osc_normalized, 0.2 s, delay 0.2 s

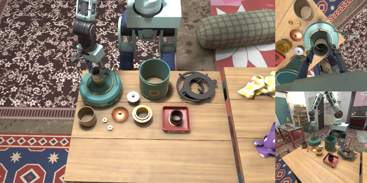R 364 -233 178, 0 -1 -100, -48 -87 1, 57. Base. Camera 1042 11 1134, -51 -4 -86, -4 100 -3

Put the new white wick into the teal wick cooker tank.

[0.001, -0.001, -0.032, 0.000, 0.000, 0.000, 0.23, 0.000, 0.000, 0.000]
